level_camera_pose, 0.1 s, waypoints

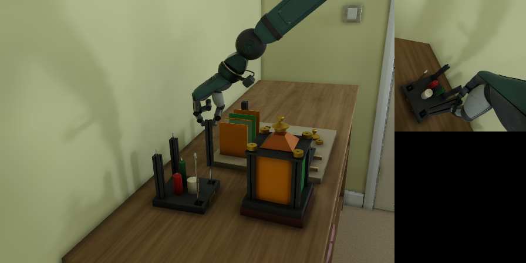R 8 360 932, 0 99 13, -100 -1 8, 7, tips 15 31 124, 15 61 125, 6 45 62. Base. Camera 1353, -2 38 92, 100 6 0
R502590483500599513400499508007t500500500i500500500m500500500 B500500500

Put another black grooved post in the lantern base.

R502598483499600500403499525000t501511497i502489497 B500500499
